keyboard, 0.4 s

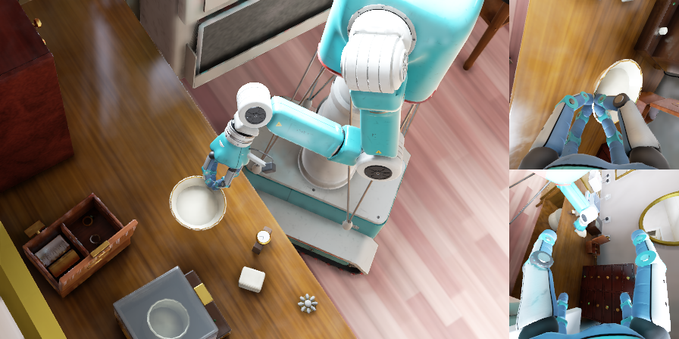R 129 1249 1125, -11 41 -91, -92 -38 -6, 126, tips 0 -73 123, 72 0 123, 0 72 123, -72 0 123. L 96 1592 661, -30 85 -44, 29 -35 -89, 4, tips 0 9 122, 8 0 123, 0 -9 123, -6 0 123. Camera 2430, 10 91 40, 99 -11 0

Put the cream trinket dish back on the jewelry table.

L> d30 f38 s6 k3 e1 l4 x4 middle 1 0 0 ring 0 0 1
